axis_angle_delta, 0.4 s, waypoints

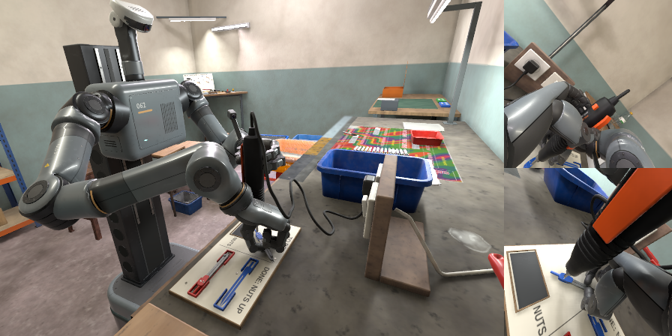R 644 -266 12, -1 -1 -100, 84 54 -2, 0, tips 17 34 108, 24 53 109, 6 45 63, -13 39 58. L 599 -225 193, 14 -99 1, -99 -14 -5, 37, tips 18 -20 124, 26 -74 125, 6 -74 124, -13 -37 60. Base. Camera 816 -664 370, -42 83 -37, 90 43 -5

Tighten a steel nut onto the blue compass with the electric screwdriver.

right position: 0.0 0.0 0.0; gripper: 0.0; thumb: 0.1 0.8 -0.4; index: -0.1 -0.8 -0.5; middle: 0.0 0.0 0.0; ring: 0.0 0.1 0.0
left position: 0.0 0.0 0.1; rotation: -0.64 -0.73 -0.22 0.1; gripper: 2.2; thumb: 0.5 -3.6 -1.2; index: -0.2 1.8 -0.4; middle: 0.0 1.7 -0.6; ring: 0.0 0.0 0.0
